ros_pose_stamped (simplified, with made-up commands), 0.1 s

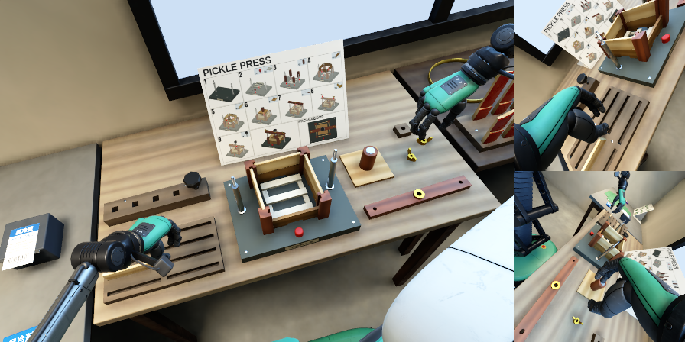R 494 -296 197, 0 0 -100, -4 100 0, 43, tips 15 18 125, 24 76 126, 6 76 126, -10 40 66, -22 39 60. L 408 372 120, -2 2 -100, -87 49 3, 19, tips 15 -30 124, 24 -64 125, 6 -64 125, -10 -41 66, -21 -39 59. Base. Camera 70 183 796, 59 -6 -81, -24 -97 -10
right_pose: {position: {x: 0.4940, y: -0.2963, z: 0.1968}, orientation: {x: 0.021, y: -1.000, z: -0.002, w: 0.001}}
right_gripper: {position: 0.0430}
right_thumb: {thumb_x: 0.0151, thumb_y: 0.0180, thumb_z: 0.1247}
right_index: {index_x: 0.0238, index_y: 0.0760, index_z: 0.1258}
right_middle: {middle_x: 0.0062, middle_y: 0.0759, middle_z: 0.1257}
right_ring: {ring_x: -0.0098, ring_y: 0.0399, ring_z: 0.0659}
right_little: {little_x: -0.0215, little_y: 0.0387, little_z: 0.0598}
left_pose: {position: {x: 0.4079, y: 0.3724, z: 0.1204}, orientation: {x: 0.503, y: -0.864, z: -0.014, w: 0.004}}
left_gripper: {position: 0.0192}
left_thumb: {thumb_x: 0.0148, thumb_y: -0.0297, thumb_z: 0.1241}
left_index: {index_x: 0.0236, index_y: -0.0640, index_z: 0.1253}
left_middle: {middle_x: 0.0064, middle_y: -0.0639, middle_z: 0.1254}
left_ring: {ring_x: -0.0096, ring_y: -0.0407, ring_z: 0.0656}
left_little: {little_x: -0.0214, little_y: -0.0391, little_z: 0.0595}
base: {forward: 0.0000, left: 0.0000, turn_left: 0.000}

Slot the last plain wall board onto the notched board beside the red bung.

right_pose: {position: {x: 0.4943, y: -0.2963, z: 0.1967}, orientation: {x: 0.021, y: -1.000, z: -0.001, w: 0.001}}
right_thumb: {thumb_x: 0.0152, thumb_y: 0.0180, thumb_z: 0.1247}
right_little: {little_x: -0.0211, little_y: 0.0392, little_z: 0.0595}
left_pose: {position: {x: 0.4158, y: 0.4359, z: 0.1101}, orientation: {x: 0.622, y: -0.783, z: -0.010, w: 0.001}}
left_thumb: {thumb_x: 0.0148, thumb_y: -0.0294, thumb_z: 0.1241}
left_middle: {middle_x: 0.0064, middle_y: -0.0643, middle_z: 0.1255}
left_ring: {ring_x: -0.0096, ring_y: -0.0409, ring_z: 0.0659}
left_little: {little_x: -0.0211, little_y: -0.0395, little_z: 0.0590}
base: {forward: -0.0001, left: 0.0001, turn_left: 0.000}
